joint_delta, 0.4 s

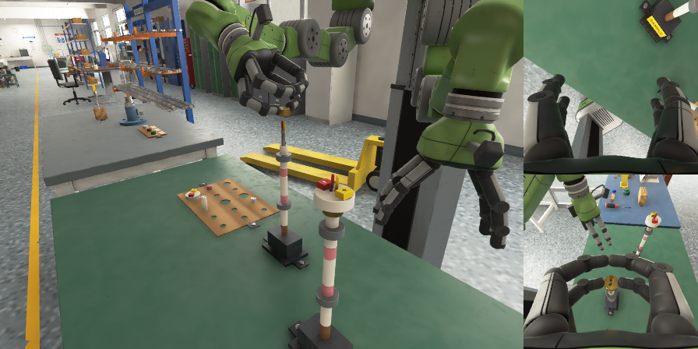R joints -33 67 23 16 92 -113 55, 524 331 309, -34 75 -57, 91 42 0, 0, tips 18 -9 130, 18 4 130, -18 17 130, -18 -17 131. L joints 50 -19 96 44 121 153 -145, 376 509 156, 15 3 -99, 82 -56 10, 126, tips 18 74 147, 18 -74 147, -18 -74 147, -18 74 147. Torso joints 610. Base. Camera 718 785 404, -27 -87 -41, -95 31 -4

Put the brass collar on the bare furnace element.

R501492504502497504493501t500502499i500498499m500497499r500503499 L500499500499506494505500 T502 B500500500
